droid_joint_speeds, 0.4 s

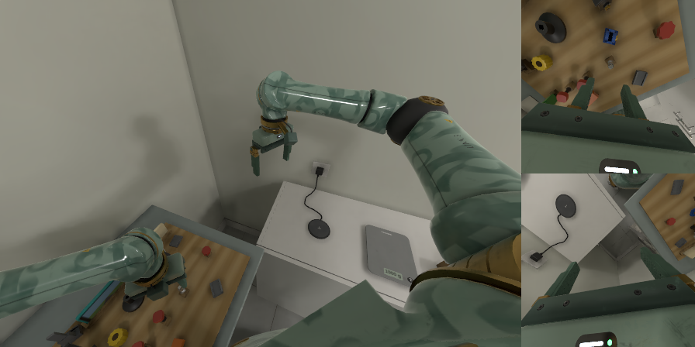R joints 94 46 -87 96 131 -117 -103, 475 -242 1189, 0 -1 -100, -23 97 -1, 110. L joints 73 35 -101 118 94 -94 114, 330 123 990, 0 1 -100, -1 -100 -1, 48. Torso joints 482. Base. Camera 104 -34 1526, 68 -31 -67, -41 -91 0

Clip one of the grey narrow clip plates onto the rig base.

[0.00, 0.00, 0.00, 0.00, 0.00, 0.00, 0.01, 0.00, -0.20, -0.70, -0.06, -0.57, -0.15, 0.06, 0.25, 0.56, 0.000, 0.000, 0.000, 0.000]
